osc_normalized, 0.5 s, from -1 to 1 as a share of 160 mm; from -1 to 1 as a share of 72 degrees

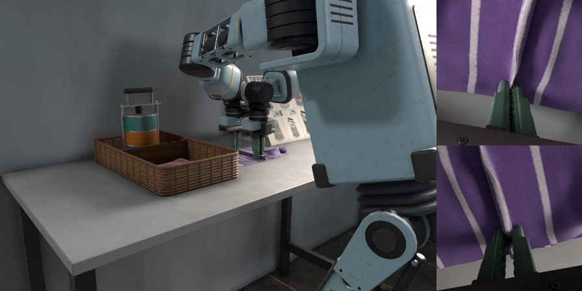R 387 -46 14, 0 -1 -100, -1 -100 1, 10. L 498 -45 13, 0 0 -100, 1 100 0, 3. Base. Camera -379 793 304, 74 -64 -22, -66 -76 0

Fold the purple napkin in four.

[-0.002, -0.011, 0.026, -0.008, -0.001, 0.000, 0.53, -0.004, 0.002, 0.000, 0.000, 0.000, 0.000, 1.00, 0.000, 0.000, 0.000]
